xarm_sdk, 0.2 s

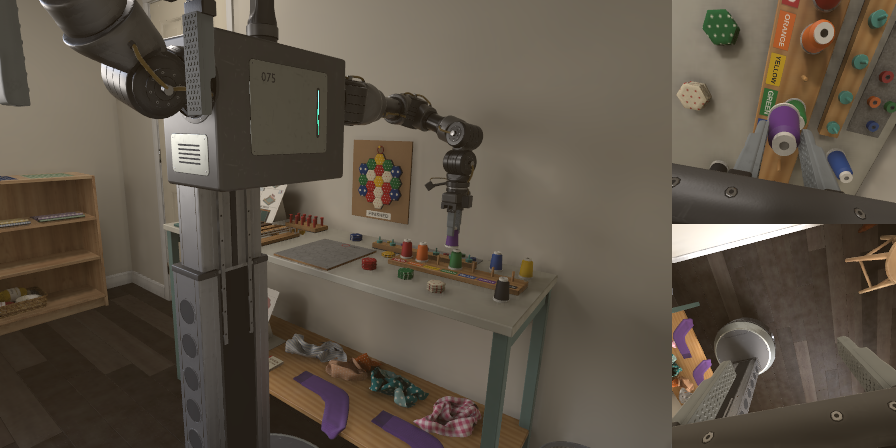R 426 -467 1249, 0 0 -100, 0 -100 0, 110. L 259 575 940, 0 0 -100, 0 100 0, 33. Base. Camera 721 -604 1226, -60 77 -22, 79 62 2
right.set_servo_cartesian([426.2, -467.0, 1249.4, 180.0, 0.0, 0.0])
right.set_gripper_position(850)
left.set_servo_cartesian([258.8, 574.6, 940.0, -179.8, -0.2, 179.9])
left.set_gripper_position(255)
base.move(0.0, 0.0, 0.0)

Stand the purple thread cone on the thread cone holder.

right.set_servo_cartesian([426.3, -467.4, 1249.4, 180.0, 0.0, 0.0])
left.set_servo_cartesian([319.3, 583.3, 939.9, -180.0, 0.0, 179.9])
left.set_gripper_position(209)
